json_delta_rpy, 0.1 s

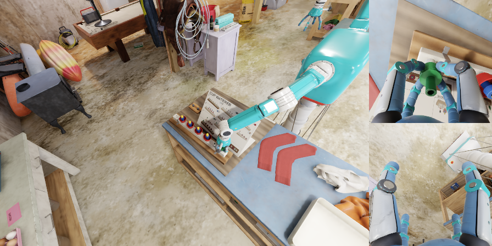R 310 -374 1235, 1 1 -100, 1 100 1, 126, tips 0 -73 123, 72 0 123, 0 72 123, -72 0 123. L 203 791 945, 2 0 -100, 42 91 1, 31, tips 0 22 122, 22 0 122, 0 -22 122, -23 0 122. Base. Camera -77 1215 1849, 53 -34 -78, -67 -73 -14

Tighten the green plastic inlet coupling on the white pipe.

{"left": {"rotation": {"roll": 0.0, "pitch": 0.0, "yaw": 0.5}, "grip": 0.12, "thumb": {"thumb_x": 0.0, "thumb_y": 2.5, "thumb_z": 0.9}, "index": {"index_x": 3.5, "index_y": -1.0, "index_z": 1.5}, "middle": {"middle_x": 0.0, "middle_y": -3.5, "middle_z": 1.5}, "ring": {"ring_x": -4.0, "ring_y": -1.0, "ring_z": 2.0}}}
